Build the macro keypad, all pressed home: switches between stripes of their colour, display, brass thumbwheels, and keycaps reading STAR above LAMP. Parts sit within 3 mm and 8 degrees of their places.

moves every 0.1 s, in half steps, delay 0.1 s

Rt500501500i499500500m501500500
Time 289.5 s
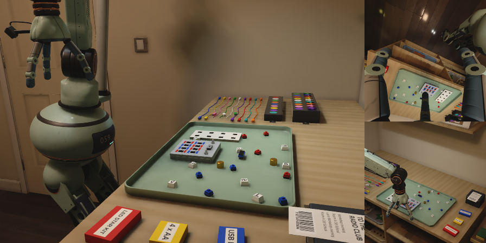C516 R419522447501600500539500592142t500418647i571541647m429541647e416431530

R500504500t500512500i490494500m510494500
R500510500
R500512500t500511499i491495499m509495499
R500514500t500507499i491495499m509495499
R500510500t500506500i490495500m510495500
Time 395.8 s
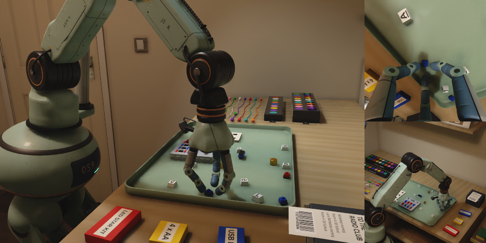C516 R514579401500600500599500512026t500479646i518511647m482511647e463460444

R501516498500502500500
R500510500t500505500i495497500m505497500
R499506502t500501499i498499499m502499499
Rt500505498i494496497m506496497
Rt500504500i496498500m504497500
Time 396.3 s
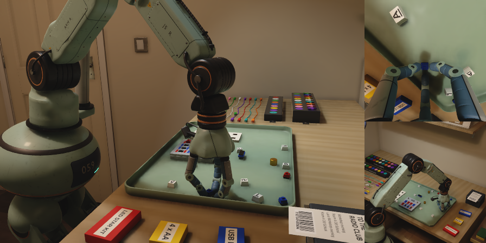C516 R514582401500600500600500509021t500481646i516509646m484509646e464462443

Rt500502501i498499501m502499501
Rt500497502i501501502m501499502
Ri503501500m504498500
Rt500503499i497498499m503498499
Rt500507497i493496496m507497496
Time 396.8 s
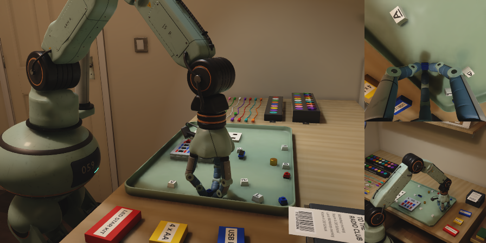C516 R514582401500600500600500510017t500482647i515509646m488507647e464462443

hold
Rt500505498i494496497
Ri496495498
hold
R500494500
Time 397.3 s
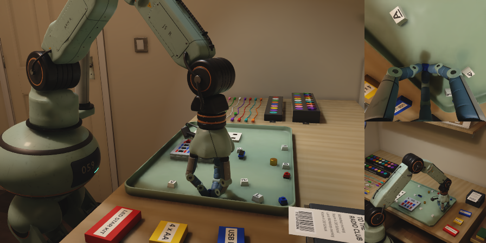C516 R514582401500600500600500510007t500485646i511508645m494504643e464462443

R500484500
R500466500
R498450506500502500500
R494456526500510500500i498494498
R490472554500522500500
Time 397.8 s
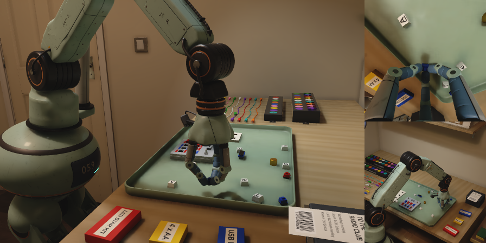C516 R513574402500600500600500508007t500485646i510508645m494504643e461458445

R484488585500534500500
R478496616500544500500
R474500633500552500500
R472500642503556500500
R472500645503558500500
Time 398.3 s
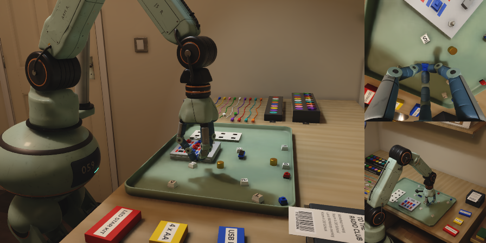C516 R508571432500600499595500469008t500485646i511507645m494504643e456447459

R472500642502556501500
R472504632502552501500
R477506613501544498500
R485506578501532498500
R492506548503520500500
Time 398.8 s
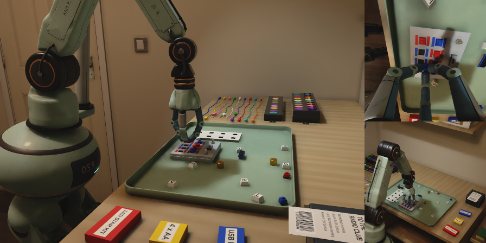C516 R501572466501600499571499429008t500485646i511507645m494504643e450440474

R496504520
R499502504502502501500
R500500500
hold
hold
R503510500500502500500
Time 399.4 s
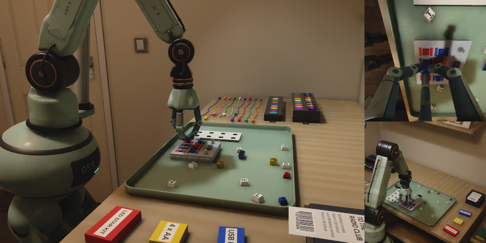C516 R500573470500600500566500425008t500485646i511507645m494504643e450439476

R504520501
R503518503
R502512501i498495498
Rt500501500i499498500
Rt500499500i501501500m499501500
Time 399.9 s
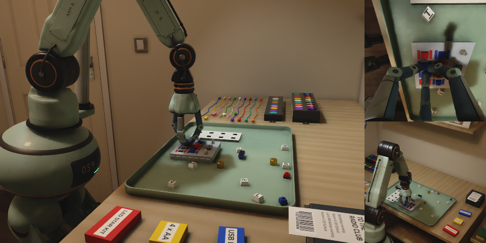C516 R501576471500600500565500424008t500485646i511507645m494504643e453441476

Rt500497500i503502500m497502500
Rt500495500i504502500m495503501
Rt500494500i506503500m491505502
Rt500496501i505502501m491505503
Rt500498500m492504502
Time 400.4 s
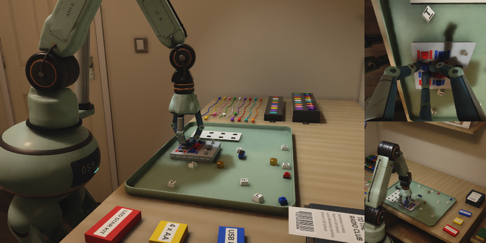C516 R501576471500600500565500424018t500480646i515510646m490507644e453441476

Rm495502502
hold
Ri501500500
hold
hold
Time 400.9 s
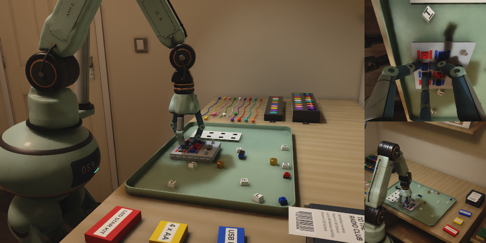C516 R501576471500600500565500424027t500478646i518511647m482511646e453441476

Rm499500500
R500494500
R500482500
R498472499503500500500
R498470499
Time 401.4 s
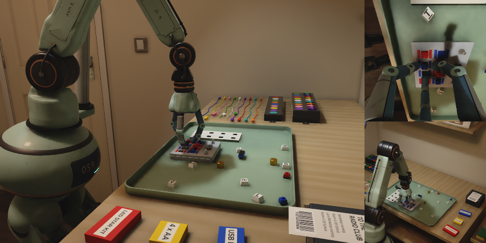C516 R501575471500600500565500424028t500478646i519511647m481511647e452440476

R500470500
R500470500
R500476500
hold
hold
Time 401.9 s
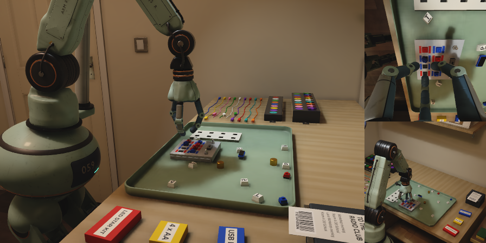C516 R501567471500600501565501424028t500478646i519511647m481511647e446437476

hold
Rt500497501i503502501m498502501
R500500500t500483505i515509504m485509504
Rt500464506i533519505m467520505
Rt500452501i545526500m455526500
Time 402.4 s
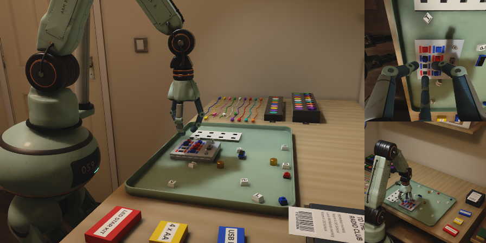C516 R501567471500600501565501424036t500473648i523513648m478513648e446437476

Rt500458496i539522496m461522496
Rt500473494
hold
hold
hold
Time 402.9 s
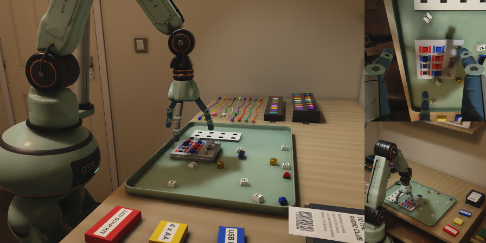C516 R501567471500600501565501424142t500419647i570540647m430540647e446437476

hold
R500500500497500500500t500513501i490495500m510495500
Rt500513500
Rt500512500i491495500m509495500
Rt500506499i492495499m508495499
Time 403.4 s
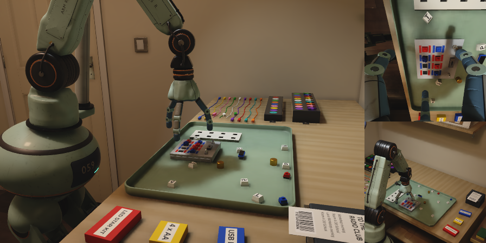C516 R501567471500600500565500424129t500428648i563537647m437536647e446437477

Rt500505499i491495499m509495499
Rt500505500i491495500m509495500
Rt500506500i490494500m510494500
Rt500507500i489494500m510494500
Rt500508500i490494500m510494500
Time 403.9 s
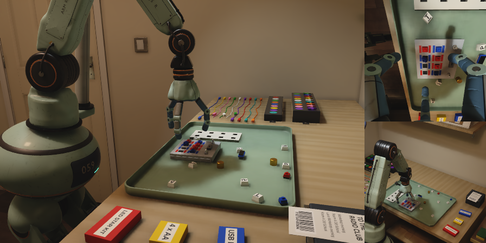C516 R501567471500600500565500424104t500437647i551529647m449529647e446437477

Rt500508500i490494499m510494499
Rt500508500i490494494m510494494
Rt500508500i490494491m510494491
Rt500508500i489493487m511493487
Rt500512495i490494491m510494491
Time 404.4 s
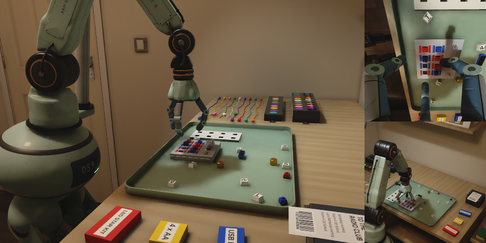C516 R501567471500600500565500424070t500449647i534520642m466520642e446437477

Rt500512491i490494494m510495494
Rt500512488i491495498m509495498
Rt500512490i495497499m505497499
Rt500509494i496498500m504497500
Rt500507497m502499500
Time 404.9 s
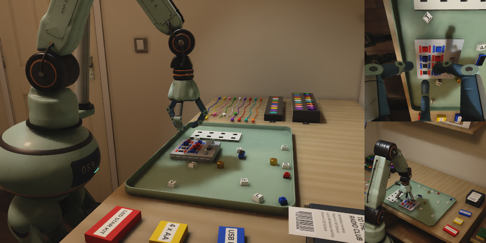C516 R501567471500600500565500424037t500467635i521512632m479512632e446437477

Rt500505499
Rt500505500
Rt500504500
Rt500503500i498499499m502499499
Rt500504499i496497498m504498498
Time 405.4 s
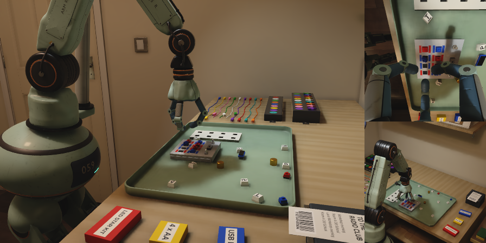C516 R501567471500600500565500424028t500477632i519511633m481511632e446437477

Rt500500499i498499499m501499499
Rt500500501i501501501m499501501
Rt500499501
hold
hold
R500508503
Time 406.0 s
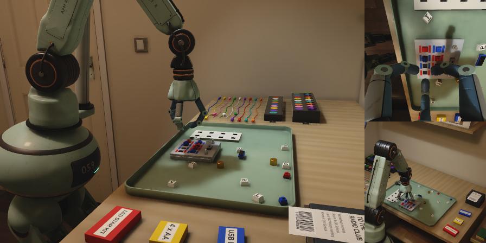C516 R501567471500600500565500424026t500478633i518511633m482511632e446437477

R499514504
R499518504
R499520504
R499526502
R500530500
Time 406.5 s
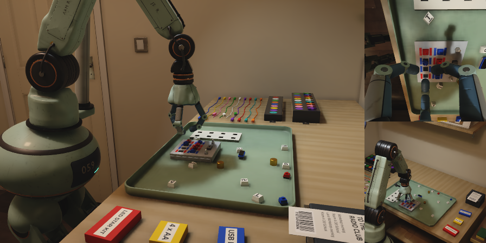C516 R501570471500600500565500424026t500478633i518511633m482511633e448438477

R500532500
R500528500
R500520500
R500512500
R500506500
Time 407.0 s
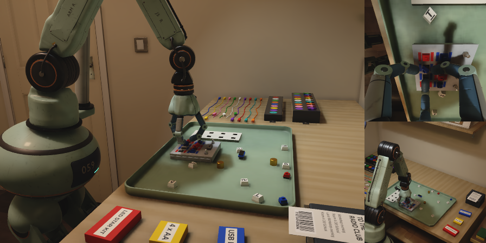C516 R501578471500600500565500424026t500478633i518511633m482511633e454442476

hold
hold
R500502500
R500506500
R499508502
R499508502
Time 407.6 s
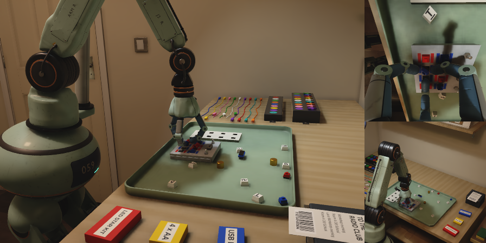C516 R501579471500600500565500424026t500478633i518511633m482511633e455443476

R500508500
R500510500
R500498500
hold
hold
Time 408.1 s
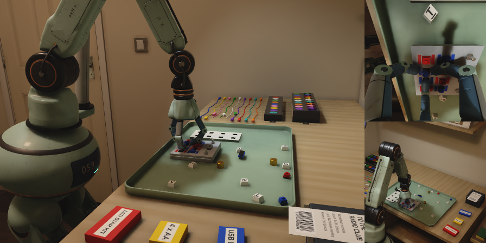C516 R500580472500600500565500424026t500479632i518511632m482511633e456443476

hold
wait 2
Rt500506500i496497500m504497500
hold
Ri496497500m504497500
Rt500504500i495497500m504497500
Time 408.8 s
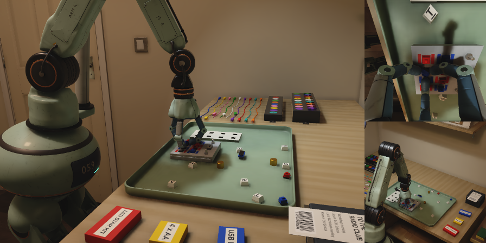C516 R500580472500600500565500424019t500483633i515509633m485509633e456443476

Rt500498500i500500499m504498500
Rt500498500i500500499m505498500
Rm505498500
Rm505497500
Rt500501499m501499499
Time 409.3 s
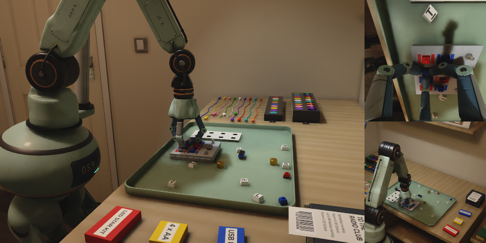C516 R500580472500600500565500424015t500482633i515509633m490506633e456443476

R500498500t500503499i497498499m502499498
R500496500
R500494500501500498500m502499498
R500490500t500502499
R500486500i497498498m502498499
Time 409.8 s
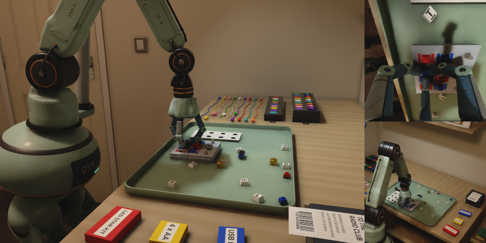C516 R500579472501600500565500424012t500483633i514508633m492506632e455442476

R500484500
R500484500
R500482500
R500482500
R500482500
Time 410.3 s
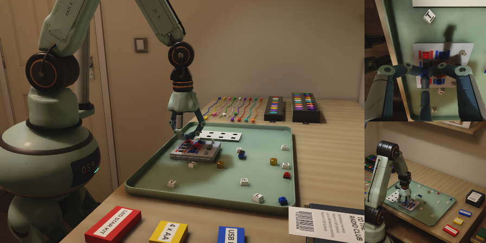C516 R501574471501600500565500424012t500483632i514508633m491505632e452440476

R500486500
hold
hold
hold
R498500493
R495500483500500503500
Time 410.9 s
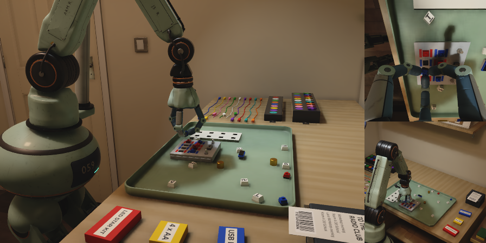C516 R501572472501600500565500424012t500483632i514508633m491505632e449439476

R490500468
R485500455
R483500445
R480500439
R479500437
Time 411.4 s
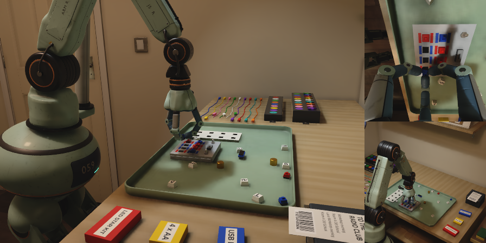C516 R497572462500600501565501424012t500483632i514508633m491505632e448439473

R481500435
R483500442t500503498i496498497m501499499
R484500450
R489500466
R494504479
